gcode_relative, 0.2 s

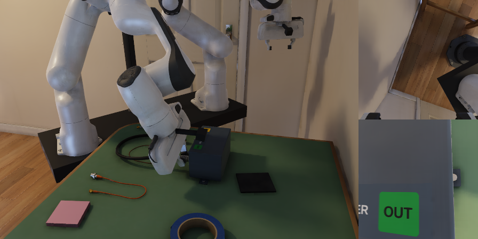R 597 -188 45, 15 41 -90, 62 -75 -24, 19. L 300 536 206, 14 -8 -99, -49 -87 0, 80. Camera 1194 -554 495, -77 47 -43, 53 84 -4

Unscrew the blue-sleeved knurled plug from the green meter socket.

T1 G91 G1 X-0.7 Y0.8 Z0.5 A-15.8 B-12.8 C1.7 S0.3
T2 G91 G1 X-0.4 Y0.4 Z0.0
